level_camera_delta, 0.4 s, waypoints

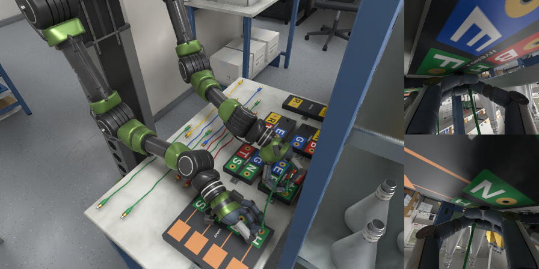R 103 650 328, 73 63 -26, 9 29 95, 0, tips 0 -4 127, 12 -2 127, -12 14 132. L 194 652 444, 21 65 -73, 97 -24 7, 0, tips 0 5 127, 12 2 126, -12 -13 132. Base. Camera 689, -5 69 73, 100 7 0

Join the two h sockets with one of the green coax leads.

R495496501500500500502t500494500i500506501m500505500 L498497505500500500502t500505500i500494501m500495500 B500500500
